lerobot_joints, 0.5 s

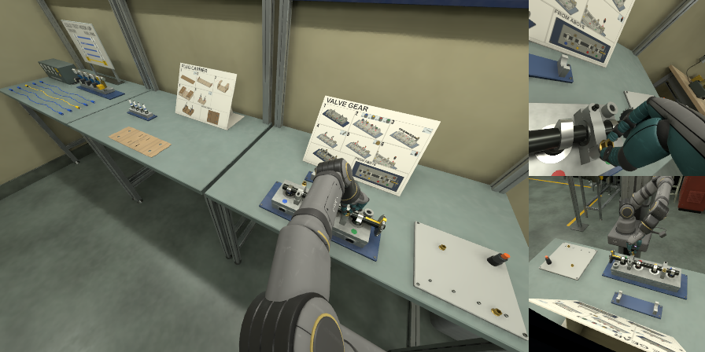R joints 74 -44 87 109 12 59 65, 426 140 109, 0 1 -100, 62 -79 0, 2, tips 12 28 105, 15 48 106, 6 38 53. Torso joints 452. Base. Camera 9 200 596, 62 34 -71, 49 -87 0
{"j1.pos": 73.5, "j2.pos": -44.1, "j3.pos": 86.7, "j4.pos": 108.5, "j5.pos": 11.7, "j6.pos": 59.3, "j7.pos": 65.4, "grip.pos": 3, "thumb_x.pos": 11.8, "thumb_y.pos": 28.2, "thumb_z.pos": 104.7, "index_x.pos": 14.5, "index_y.pos": 48.5, "index_z.pos": 105.5, "middle_x.pos": 5.6, "middle_y.pos": 37.8, "middle_z.pos": 52.6, "t1.pos": 452.1, "forward.pos": 0.0, "left.pos": 0.0, "turn_left.pos": 0.0}

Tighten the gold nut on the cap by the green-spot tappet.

{"j1.pos": 73.7, "j2.pos": -44.3, "j3.pos": 87.1, "j4.pos": 108.5, "j5.pos": 11.4, "j6.pos": 59.2, "j7.pos": 65.0, "grip.pos": 6, "thumb_x.pos": 11.5, "thumb_y.pos": 27.0, "thumb_z.pos": 104.8, "index_x.pos": 14.9, "index_y.pos": 50.9, "index_z.pos": 105.7, "middle_x.pos": 5.6, "middle_y.pos": 37.8, "middle_z.pos": 52.5, "t1.pos": 452.0, "forward.pos": 0.1, "left.pos": 0.0, "turn_left.pos": 0.0}
